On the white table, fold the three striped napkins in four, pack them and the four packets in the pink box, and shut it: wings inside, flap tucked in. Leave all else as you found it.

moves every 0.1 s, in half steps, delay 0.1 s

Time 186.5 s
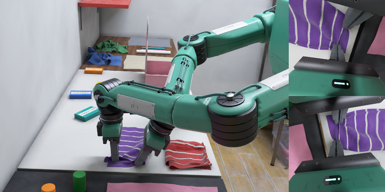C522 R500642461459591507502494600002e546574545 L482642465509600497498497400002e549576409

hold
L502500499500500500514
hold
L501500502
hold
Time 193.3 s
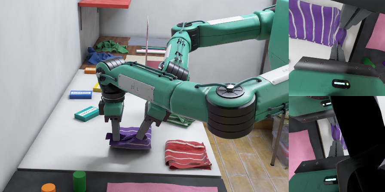C522 R500624470460592502503499600002e540564560 L482626472507600499498499400003e547571411

R501476539491500500500 L501480535491500500500
R502478541491502500500 L501482535489500501500
R503482543491500500500 L503486538489500501500
R502486546491500500500e499498563 L503488538489500501500
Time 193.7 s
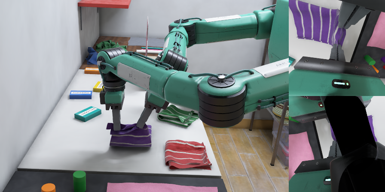C522 R500619478460592497503505600002e539563572 L482622479508599492498493400003e544568418

R503492547489500501500 L501492539489500501500
R502498546489500501500 L502496541490500503500
R504504545491500500500 L502504541490500503500
R504508545491500500500 L503508538491500500500e487494551
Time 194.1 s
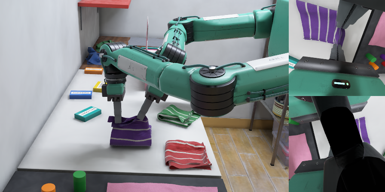C522 R500617488460591490503512599002e539564585 L482620488507599485498485401003e541567427

R504512545491500500500 L502510537491500500500
R503514543491500500500 L502512537489500501500
R502516541489500501500 L502516537489502501500
R501522539489500501500 L503518534490502503500
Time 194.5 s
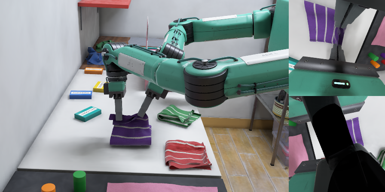C522 R500620497460590484503519598002e542567597 L482623496507597478499478402003e538566437

R502526537489500501500e517518548 L503522530490500503500
R504528531491500500500 L502524526491500500500
R502524523493500499500 L502522519494500501500
R503518516496500500500 L503514514495500503500
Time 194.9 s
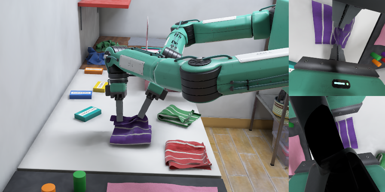C522 R501625505460589477503526596002e546572608 L482628503507595471498471404003e538568447

R504510507 L503506505
R503502501
hold
hold
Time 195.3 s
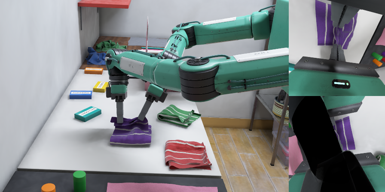C522 R501628507460588475503528596002e547574611 L482630505506595468498469405003e538569450

hold
hold
L501498497499500498500
R503498496 L503498496
hold
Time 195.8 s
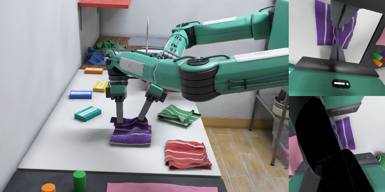C522 R501628507460588475503528596002e547574611 L482630505507595468498468405003e538569450

hold
hold
R502506504497500499500 L502506504498500501500
R502514508494500501500 L501512506496500502500
R503524514492500502500 L501520511494500501500
